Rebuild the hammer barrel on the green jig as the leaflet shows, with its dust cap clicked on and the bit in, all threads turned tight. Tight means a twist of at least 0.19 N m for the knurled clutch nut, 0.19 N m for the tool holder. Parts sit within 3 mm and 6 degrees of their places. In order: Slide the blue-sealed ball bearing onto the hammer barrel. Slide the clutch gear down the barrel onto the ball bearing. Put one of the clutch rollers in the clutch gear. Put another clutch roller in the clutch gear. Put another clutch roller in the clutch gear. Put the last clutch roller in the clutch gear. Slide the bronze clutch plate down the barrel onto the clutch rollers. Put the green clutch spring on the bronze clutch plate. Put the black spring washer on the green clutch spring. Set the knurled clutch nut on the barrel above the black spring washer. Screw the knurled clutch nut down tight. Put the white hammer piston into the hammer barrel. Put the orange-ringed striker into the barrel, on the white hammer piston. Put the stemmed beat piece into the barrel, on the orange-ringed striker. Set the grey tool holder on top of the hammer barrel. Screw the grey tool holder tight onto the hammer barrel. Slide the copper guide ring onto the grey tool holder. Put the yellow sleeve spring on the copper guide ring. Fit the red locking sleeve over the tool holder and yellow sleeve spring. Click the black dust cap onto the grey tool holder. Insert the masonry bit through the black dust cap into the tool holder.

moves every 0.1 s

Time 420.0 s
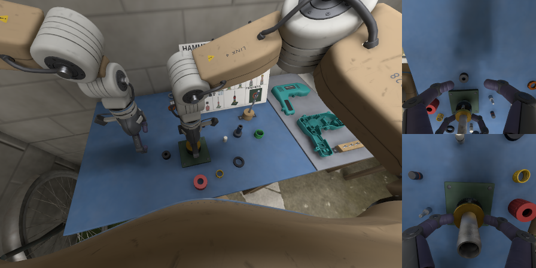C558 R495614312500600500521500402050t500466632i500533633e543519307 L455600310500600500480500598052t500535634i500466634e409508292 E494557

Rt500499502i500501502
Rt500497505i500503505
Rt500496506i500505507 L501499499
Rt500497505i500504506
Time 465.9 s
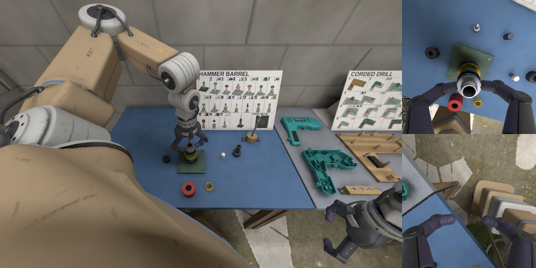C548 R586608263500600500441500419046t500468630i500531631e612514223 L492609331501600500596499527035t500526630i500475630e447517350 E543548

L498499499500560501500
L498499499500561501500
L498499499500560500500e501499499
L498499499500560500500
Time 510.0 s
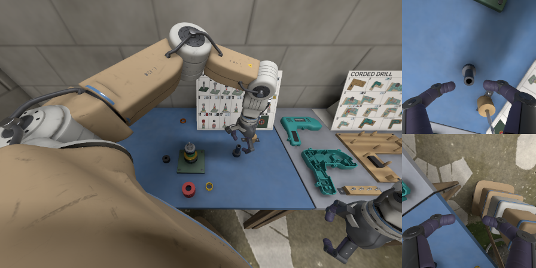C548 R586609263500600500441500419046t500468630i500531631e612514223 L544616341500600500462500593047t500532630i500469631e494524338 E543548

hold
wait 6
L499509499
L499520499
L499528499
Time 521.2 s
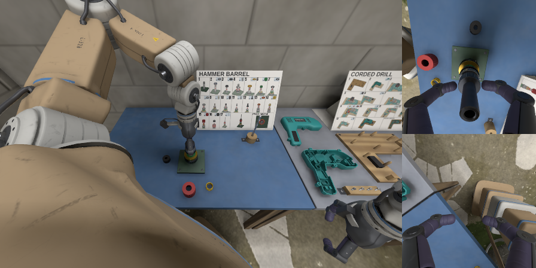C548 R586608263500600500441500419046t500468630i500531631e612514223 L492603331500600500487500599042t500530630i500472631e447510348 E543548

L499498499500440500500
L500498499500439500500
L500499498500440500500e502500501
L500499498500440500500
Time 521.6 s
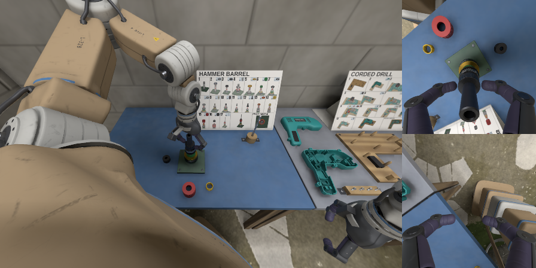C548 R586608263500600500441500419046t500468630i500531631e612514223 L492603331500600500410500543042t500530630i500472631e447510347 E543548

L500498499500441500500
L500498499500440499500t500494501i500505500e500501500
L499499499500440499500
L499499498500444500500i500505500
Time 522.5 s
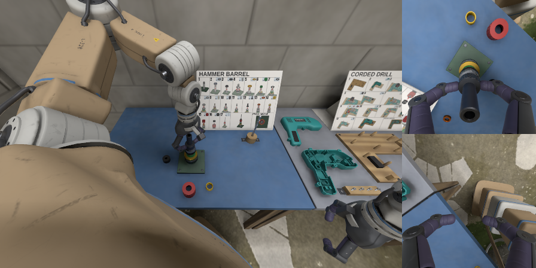C548 R586609263500600500441500419046t500468630i500531631e612514223 L492603331500600500420500440031t500525629i500477630e447511348 E543548

L499498499t500487495i500519491
L499498499500513500500e500497499
L499498499500536500500
L499498499501553500500
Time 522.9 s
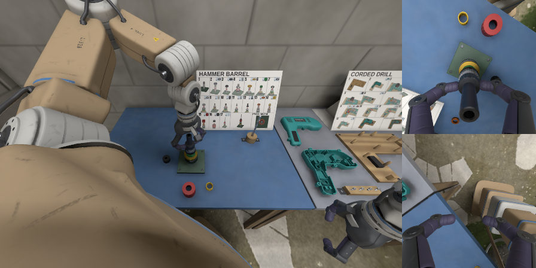C548 R586608263500600500441500419046t500468630i500531631e612514223 L492603331500600500408500461031t500524630i500477630e447510348 E543548

L500499499501559500500
L500499499500561500500e502497499
L500499499500560500500
L500499499500560500500
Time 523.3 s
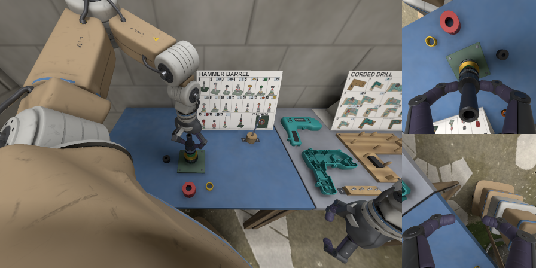C548 R586608263500600500441500419046t500468630i500531631e612514223 L492603331500600500411500546031t500524630i500477630e447509347 E543548

L500499499500559500500
L500499499500561500500e501499500
L500499499501561500500
L500498498501559500500
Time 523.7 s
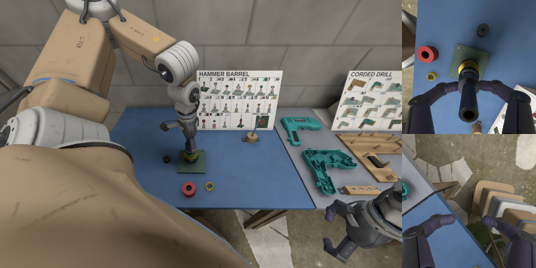C548 R586608263500600500441500419046t500468630i500531631e612514223 L492603331500600500479500598031t500524630i500477630e447509348 E543548

L500498498500560500500
L500499499500560501500e502499500
L500499498500560500500
L500498498500560500500
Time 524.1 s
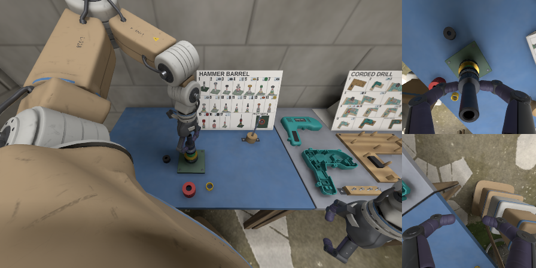C548 R586608263500600500441500419046t500468630i500531631e612514223 L492603331500600500561500579031t500524630i500477630e447509347 E543548

L500499498500561500500e502498500
L500499498501559500500
L500498498501559500500
L500498498500560500500
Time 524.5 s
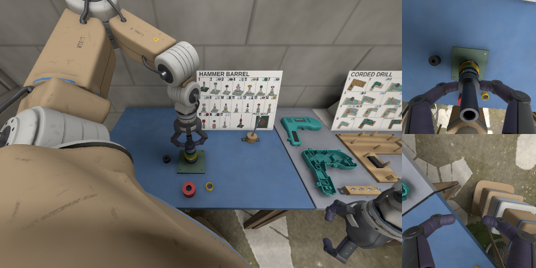C548 R586609263500600500441500419046t500468630i500531631e612514223 L492603331500600500600500503031t500524630i500477630e447509347 E543548

L500499498500560500500e502499499
L500499498500560500500
L500498498500559500500
L499499498500559500500
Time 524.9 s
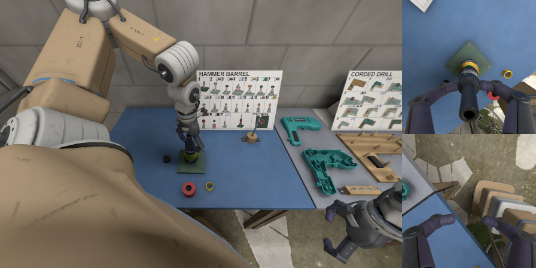C548 R586608263500600500441500419046t500468630i500531631e612514223 L492603331500600500573500432031t500524630i500477630e447509347 E543548

L499499498501560500500e503498499
L499498498501561500500t500494497i500511496
L499498498500560500500t500500501i500501500
L499499499500547501500t500502500i500498500
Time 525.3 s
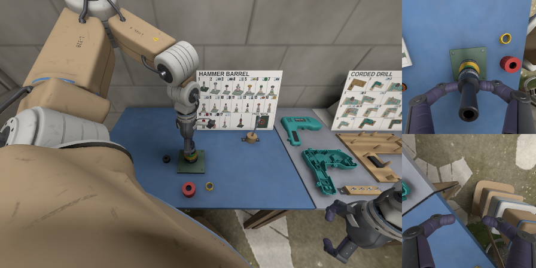C548 R586608263500600500441500419046t500468630i500531631e612514223 L492603331500600500483500401032t500524630i500476631e447509347 E543548

L500499499500523500500t500505500i500496500
L501498498500493500500e502498500
L500498498500464500500
L500498499501447500500
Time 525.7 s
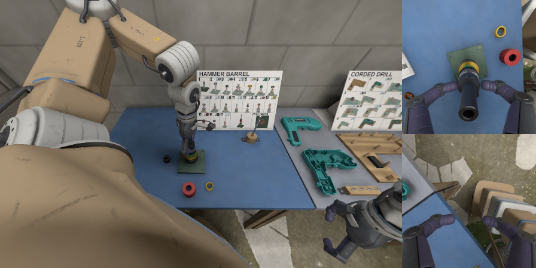C548 R586608263500600500441500419046t500468630i500531631e612514223 L492603331500600499486499401040t500529630i500473631e447509347 E543548

L500499499500441500500i500499500e501499500
L500498499500441500500
L500498499500440500500
L500499498500439500500
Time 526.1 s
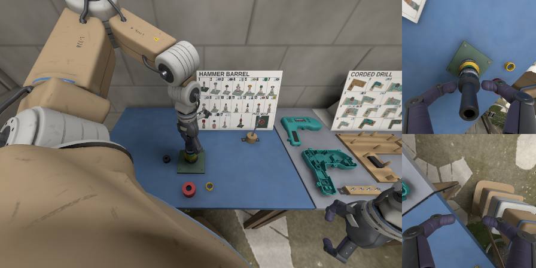C548 R586609263500600500441500419046t500468630i500531631e612514223 L492603331500600500559500419041t500529630i500472631e447509347 E543548

L500499498501440500500e502499500
L500498499501440500500
L500498499500441500500
L500499498500440500500e501500501
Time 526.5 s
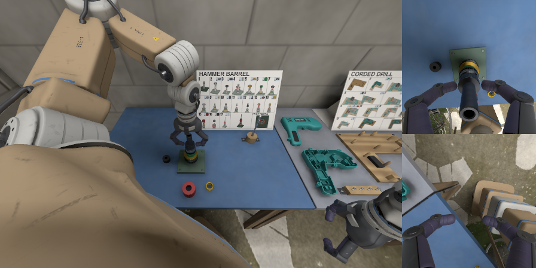C548 R586608263500600500441500419046t500468630i500531631e612514223 L492603331500600500600500505041t500529630i500472631e447509348 E543548

L500499498500440500500
L500498498500440500500
L500498499500440500500e501499500
L500499499500440500500
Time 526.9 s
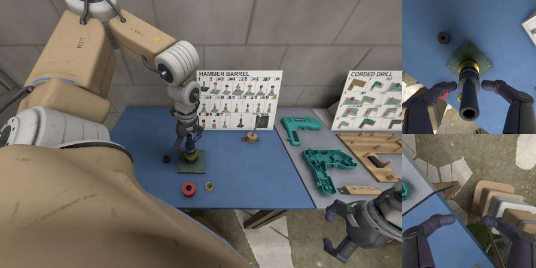C548 R586608263500600500441500419046t500468630i500531631e612514223 L492603331500600500568500573041t500529630i500472631e447509347 E543548

L500499499500440500500
L500498498500440500500e502500500
L500498498500441500500
L500499498500440500500
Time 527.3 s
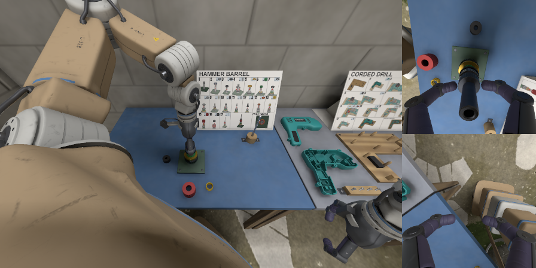C548 R586608263500600500441500419046t500468630i500531631e612514223 L492603331500600500476500597041t500529630i500472631e447510347 E543548

L499499499500440500500e503500499
L499498499500439500500
L500498498500441500500
L500499498500441500500
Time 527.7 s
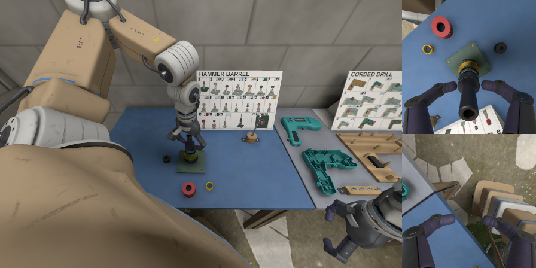C548 R586608263500600500441500419046t500468630i500531631e612514223 L492603331500600500415500553041t500529630i500472631e447510348 E543548

L500499499500439500500e502500500
L500499499500439500500t500494500i500505500
L500498498500441500500
L500498498500453500500i500505500
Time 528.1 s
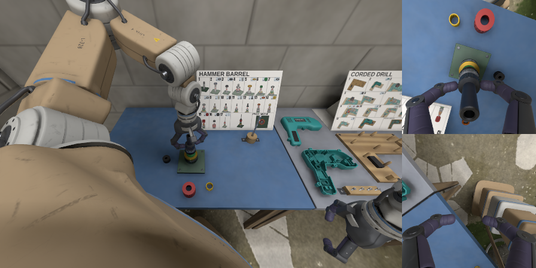C548 R586608263500600500441500419046t500468630i500531631e612514223 L492603331500600500409499459035t500526630i500474631e447510348 E543548

L500498499500476500500t500501500i500501500
L500499499t500497498i500508496
Lt500492496i500515493
Lt500488494i500519490
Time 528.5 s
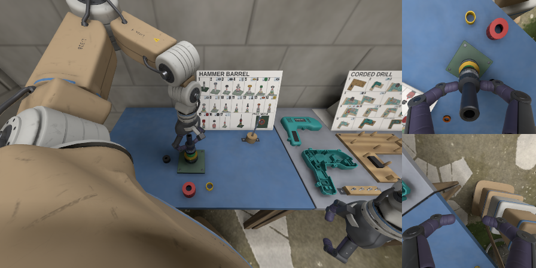C548 R586608263500600500441500419046t500468630i500531631e612514223 L492603331500600499420499440033t500525630i500476630e447511348 E543548

L500498498501513500500e501497500
L500498498501537500500t500488495i500519491
L500498498500554500500e502497499
L500499498500560500500
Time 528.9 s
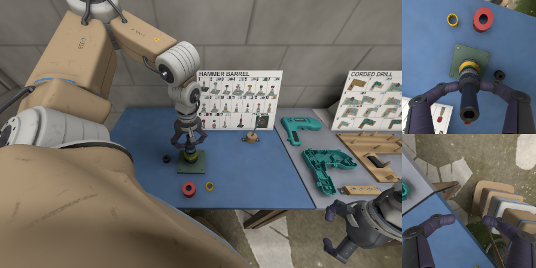C548 R586608263500600500441500419046t500468630i500531631e612514223 L492603331500600500404500472031t500524629i500477630e447510348 E543548

L500499498500559500500
L500499498500559500500
L499499498500560500500e500499500
L499499498500559500500
